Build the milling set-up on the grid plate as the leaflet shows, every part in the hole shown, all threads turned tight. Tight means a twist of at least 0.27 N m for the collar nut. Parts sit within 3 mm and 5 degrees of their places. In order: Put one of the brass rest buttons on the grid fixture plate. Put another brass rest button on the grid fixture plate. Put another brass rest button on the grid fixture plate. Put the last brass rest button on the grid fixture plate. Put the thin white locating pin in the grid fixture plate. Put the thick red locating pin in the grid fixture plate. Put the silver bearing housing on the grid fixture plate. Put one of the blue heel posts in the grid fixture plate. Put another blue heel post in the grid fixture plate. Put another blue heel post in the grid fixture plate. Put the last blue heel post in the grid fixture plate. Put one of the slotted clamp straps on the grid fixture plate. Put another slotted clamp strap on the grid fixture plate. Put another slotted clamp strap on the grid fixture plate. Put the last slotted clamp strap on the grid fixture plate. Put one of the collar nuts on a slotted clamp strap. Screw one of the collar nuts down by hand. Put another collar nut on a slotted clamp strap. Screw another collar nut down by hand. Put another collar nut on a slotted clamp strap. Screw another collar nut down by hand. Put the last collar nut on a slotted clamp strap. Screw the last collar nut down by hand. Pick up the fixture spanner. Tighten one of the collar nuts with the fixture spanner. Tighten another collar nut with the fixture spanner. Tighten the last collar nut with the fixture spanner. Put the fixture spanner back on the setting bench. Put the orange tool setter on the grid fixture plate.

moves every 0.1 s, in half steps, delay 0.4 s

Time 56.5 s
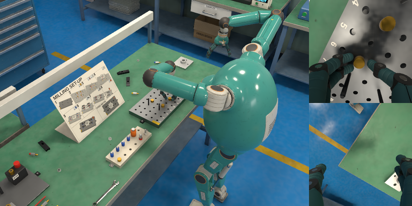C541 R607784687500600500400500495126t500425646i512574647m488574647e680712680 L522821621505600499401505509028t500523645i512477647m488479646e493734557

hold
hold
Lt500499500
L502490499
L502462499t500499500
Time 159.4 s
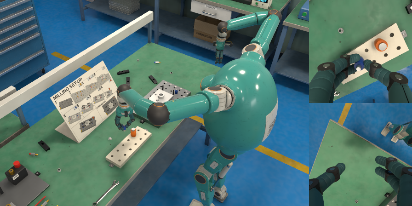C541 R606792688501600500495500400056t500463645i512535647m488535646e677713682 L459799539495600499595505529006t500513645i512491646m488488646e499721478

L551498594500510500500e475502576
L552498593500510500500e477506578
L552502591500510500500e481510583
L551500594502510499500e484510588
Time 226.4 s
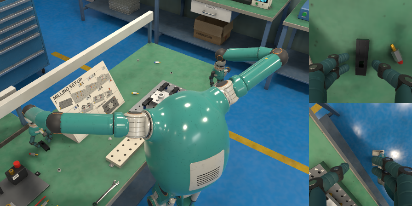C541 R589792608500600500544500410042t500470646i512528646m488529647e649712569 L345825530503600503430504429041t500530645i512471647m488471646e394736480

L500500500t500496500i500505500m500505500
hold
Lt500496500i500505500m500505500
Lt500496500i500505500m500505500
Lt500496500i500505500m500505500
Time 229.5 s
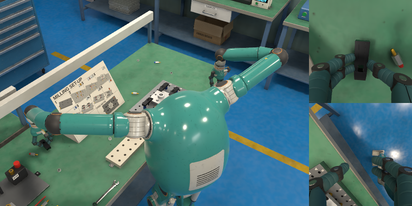C541 R589792608500600500544500410042t500470646i512528646m488529647e649712569 L350822528503600503426504433019t500520645i512483646m488483646e394733475

L599464504499524499500
L599474518499526501500
L597484534499526501500
L594492548499524499500
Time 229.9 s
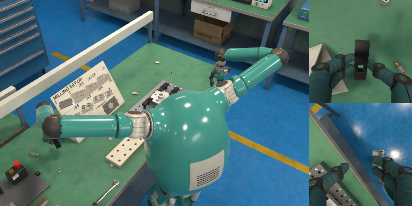C541 R589792608500600500544500410042t500470646i512528646m488529647e649712569 L370810522502600503416504446019t500520645i512483646m488483646e399721459

L593496555499524499500
L591498556499522499500e482512554
L590500555499522499500e485512565
L590500555501524499500
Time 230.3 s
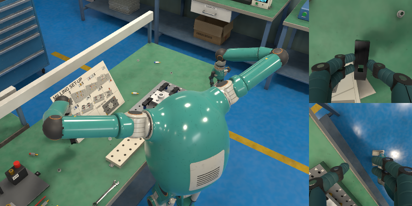C541 R589792608500600500544500410042t500470646i512528646m488529647e649712569 L392804525502600502407502463019t500520645i512483646m488483646e400717455

L590498555501524499500
L591500556499522499500
L590500558500522500500
L591500556500522500500e507518599
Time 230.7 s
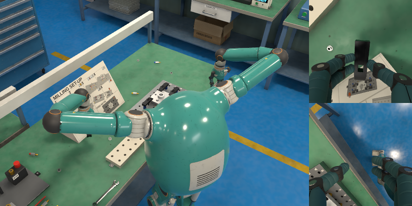C541 R589792608500600500544500410042t500470646i512528646m488529647e649712569 L412804537502600500402502480019t500520645i512483646m488483646e397721468

L591498556500522500500e516514605
L591498556500524500500e524514605
L590498555500524500500
L588498556501522499500
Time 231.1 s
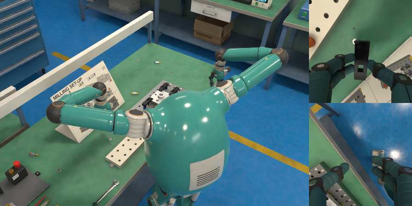C541 R589792608500600500544500410042t500470646i512528646m488529647e649712569 L432804550503600500400503498019t500520645i512483646m488483646e395726487

L591500556501522499500
L591500556500522500500
L591498556500522500500
L590498555500524500500
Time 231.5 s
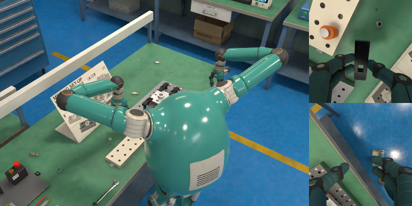C541 R589792608500600500544500410042t500470646i512528646m488529647e649712569 L453804562502600499401502516019t500520645i512483646m488483646e400729510

L590498555501524499500e574502576
L590500555501522499500
L590500555501522499500
L588502553500522500500
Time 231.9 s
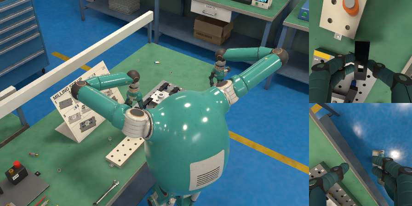C541 R589792608500600500544500410042t500470646i512528646m488529647e649712569 L473804575502600498405503533019t500520645i512483646m488483646e412733531

L572508545500518500500
L551512532501514499500
L525510514
hold
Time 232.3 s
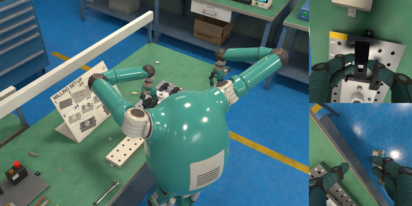C541 R589792608500600500544500410042t500470646i512528646m488529647e649712569 L493804587502600498413503549019t500520645i512483646m488483646e430734547

hold
L500498500
hold
L499494499501500496500
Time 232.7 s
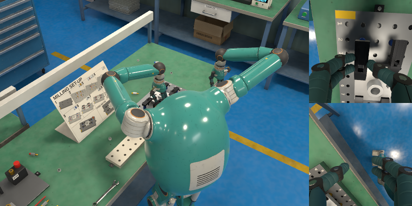C541 R589792608500600500544500410042t500470646i512528646m488529647e649712569 L505806594502600498418503558019t500520645i512483646m488483646e442736554

L496490496503498494500
L496492499501498496500
hold
hold
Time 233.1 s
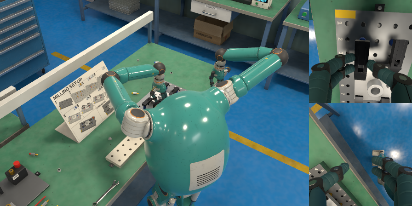C541 R589792608500600500544500410042t500470646i512528646m488529647e649712569 L505807594502600498418503558019t500520645i512483646m488483646e442737554

hold
hold
hold
hold
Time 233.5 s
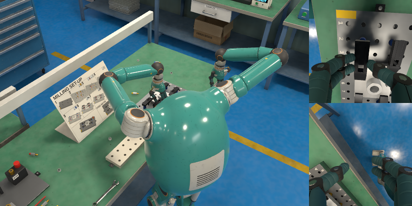C541 R589792608500600500544500410042t500470646i512528646m488529647e649712569 L505805594506600499418505557019t500520645i512483646m488483646e440736553

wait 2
L500502500i500512496
L499506499
L499508499
L500506500
L500504500
L500504500499502501500
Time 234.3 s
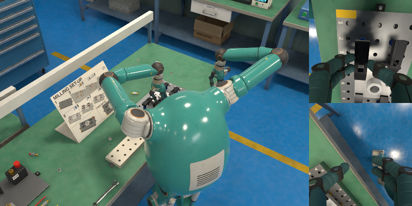C541 R589792608500600500544500410042t500470646i512528646m488529647e649712569 L505806594506600499418505557019t500520645i512483646m488483646e440737553

L500504500
L500504500500500500500
L500506500
L500508500
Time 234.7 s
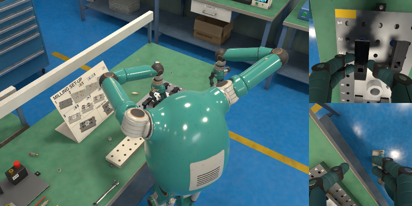C541 R589792608500600500544500410042t500470646i512528646m488529647e649712569 L505807594506600499418505557019t500520645i512483647m488483646e440737553

L500510500
L500510500
L500508500
L500508500
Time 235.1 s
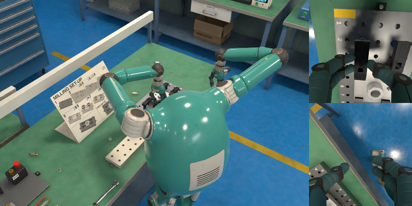C541 R589792608500600500544500410042t500470646i512528646m488529647e649712569 L505809594505600499418505558019t500520645i512483647m488483646e440738553

L500508500
L500508500
L500506500
L500504500
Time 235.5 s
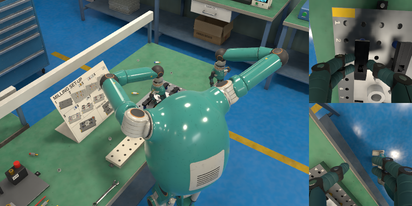C541 R589792608500600500544500410042t500470646i512528646m488529647e649712569 L505811594505600499418505558019t500520645i512483647m488483646e440739553

L500504500
hold
L500502500
L500502500
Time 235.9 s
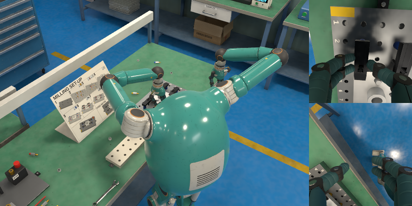C541 R589792608500600500544500410042t500470646i512528646m488529647e649712569 L505813594505600499418505558019t500520645i512483647m488483646e440741553

L500504500
L500506500
L500494500
L500490500
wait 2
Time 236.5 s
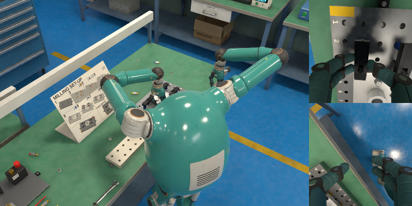C541 R589792608500600500544500410042t500470646i512528646m488529647e649712569 L505813594505600499418505558019t500519645i512483647m488483646e441741553

hold
hold
L500494500
hold
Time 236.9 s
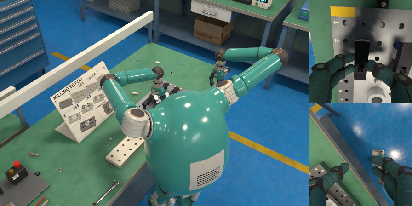C541 R589792608500600500544500410042t500470646i512528646m488529647e649712569 L505812594505600499418505558019t500520645i512483647m488483646e440741553

L499500499
L499504499
L500504500
L500504500
hold
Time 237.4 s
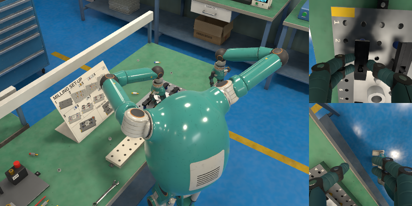C541 R589792608500600500544500410042t500470646i512528646m488529647e649712569 L505812594505600499418505558019t500520645i512483647m488483646e440740553

L500502500
hold
hold
hold
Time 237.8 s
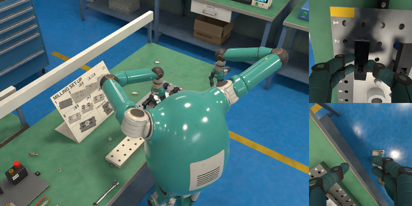C541 R589792608500600500544500410042t500470646i512528646m488529647e649712569 L505813594505600499418505558019t500520645i512483647m488483646e440741553

L500500500t500490496i500508497m500508497
Lt500498499i500502499m500502499
Lt500501500i500499500m500499500
Lt500502500i500498500m500498500
Lt500503500i500497500m500497500
